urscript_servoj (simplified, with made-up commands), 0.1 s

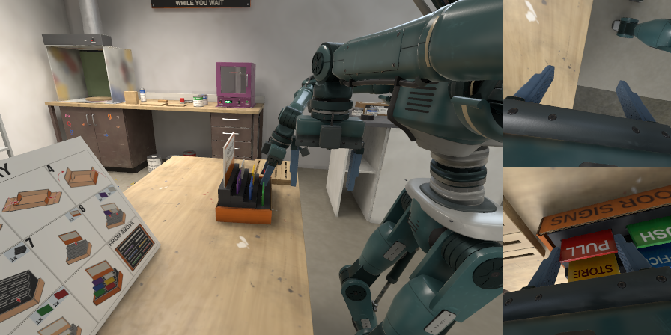R joints 81 33 -101 108 -123 72 78, 472 -98 74, 34 2 -94, -7 100 0, 79. L joints 106 60 -102 130 -83 87 -22, 340 217 206, -1 0 -100, -100 2 1, 94. Torso joints 453. Base. Camera 416 673 399, 12 -93 -36, -99 -14 2
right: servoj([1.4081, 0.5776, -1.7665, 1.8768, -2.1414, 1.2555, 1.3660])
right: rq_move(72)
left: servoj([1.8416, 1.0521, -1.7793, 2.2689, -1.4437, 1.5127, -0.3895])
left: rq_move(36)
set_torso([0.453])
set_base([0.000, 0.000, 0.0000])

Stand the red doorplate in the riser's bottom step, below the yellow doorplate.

right: servoj([1.3986, 0.5709, -1.7747, 1.8649, -2.1464, 1.2495, 1.3653])
right: rq_move(40)
left: servoj([1.8432, 1.0519, -1.7779, 2.2676, -1.4410, 1.5144, -0.3905])
set_base([0.000, 0.000, 0.0002])
